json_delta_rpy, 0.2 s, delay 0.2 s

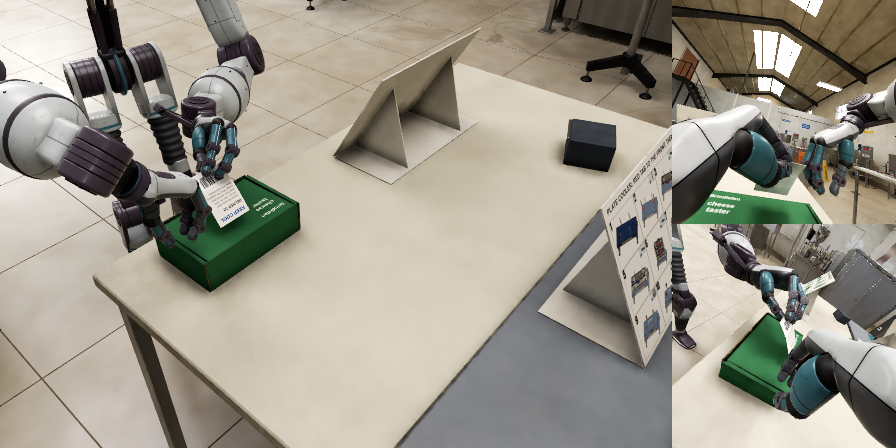R 785 -168 939, 0 -1 -100, -23 97 -1, 19, tips 21 38 153, 30 77 155, 6 77 155. L 692 -55 982, 76 -56 -35, -62 -44 -65, 0, tips 22 -50 152, 29 -64 154, 5 -73 153. Base. Camera 1611 -396 1618, -63 45 -63, 58 81 0

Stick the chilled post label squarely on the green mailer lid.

{"right": {"position": {"x": -1.0, "y": 7.4, "z": -1.4}}, "left": {"position": {"x": 7.0, "y": 0.4, "z": -8.3}}}
